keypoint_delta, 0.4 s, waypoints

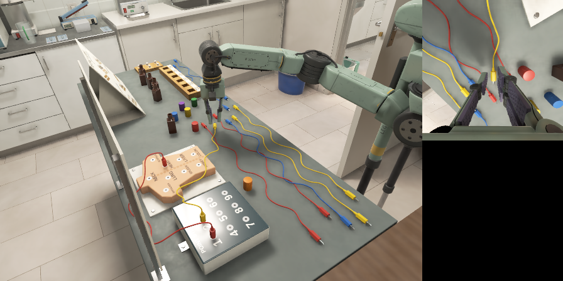R -23 553 875, 0 100 0, -100 0 1, 20. Base. Camera 611, -4 60 80, 100 7 0

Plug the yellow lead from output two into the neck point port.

R505541501501499502501499499 B500500500
